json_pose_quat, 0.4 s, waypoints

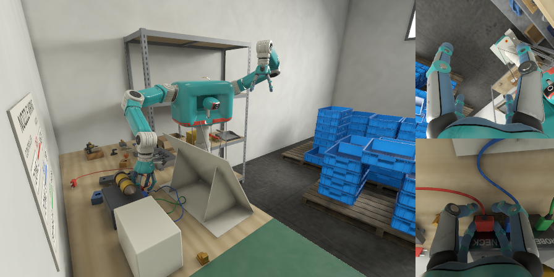R 507 -558 46, 3 -17 -99, 78 -61 12, 39, tips 0 -25 123, 25 0 123, 0 28 124, -28 0 124. L 466 130 433, 0 0 -100, 0 -100 0, 126, tips 0 73 123, 73 0 123, 0 -73 123, -73 0 123. Base. Camera 1312 -681 510, -83 46 -30, 49 87 -1
{"right": {"position": [0.507, -0.558, 0.046], "rotation": [0.081, 0.897, 0.435, -0.024], "gripper": 0.039, "thumb": [0.000, -0.025, 0.123], "index": [0.025, 0.000, 0.123], "middle": [0.000, 0.028, 0.124], "ring": [-0.028, 0.000, 0.124]}, "left": {"position": [0.466, 0.130, 0.433], "rotation": [0.001, 1.000, 0.000, 0.002], "gripper": 0.126, "thumb": [0.000, 0.073, 0.123], "index": [0.073, 0.000, 0.123], "middle": [0.000, -0.073, 0.123], "ring": [-0.073, 0.000, 0.123]}, "base": [0.000, 0.000, 0.000]}

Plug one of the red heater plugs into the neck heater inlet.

{"right": {"position": [0.506, -0.564, 0.045], "rotation": [0.086, 0.897, 0.432, -0.027], "gripper": 0.024, "middle": [0.000, -0.008, 0.103], "ring": [0.008, 0.000, 0.103]}}
